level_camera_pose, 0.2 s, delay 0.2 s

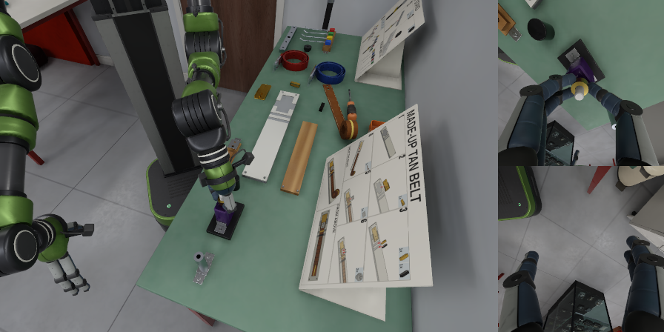R -406 602 198, 0 100 0, 33 0 -94, 126, tips 0 -75 146, 12 74 147, -12 74 147. L -68 537 315, -2 100 5, 48 5 -87, 16, tips 0 17 144, 12 -16 146, -12 -15 146. Base. Camera 1507, -1 79 61, 100 1 0
R399650300500600500533500406126t500500500i500500500m500500500 L483634329498600505548505413016t500500500i500500500m500500500 B500500500

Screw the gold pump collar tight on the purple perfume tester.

L483634329497600504557505418024t500504500i500496500m500495500
